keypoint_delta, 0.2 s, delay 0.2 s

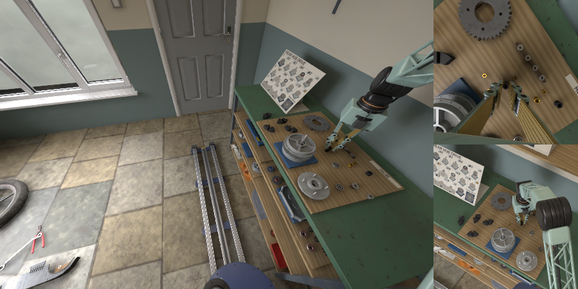R 603 583 478, 0 100 0, 84 0 -54, 18. Camera 647, 0 77 64, 100 0 0

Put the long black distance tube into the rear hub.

R485444499506500496493500504
